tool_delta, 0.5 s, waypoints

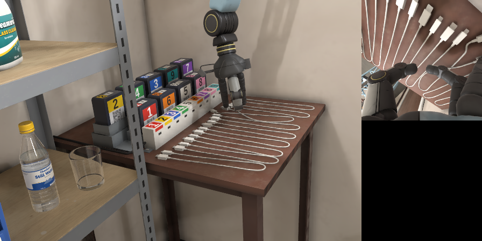R 142 438 1136, 12 95 -29, 5 29 96, 19, tips 0 -22 158, 30 128 154, 0 20 160, -30 125 157. Base. Camera 484, -3 37 93, 100 9 0

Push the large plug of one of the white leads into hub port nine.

R459500505498492475501t500500500i500495504m500500500r500500500 B500500500
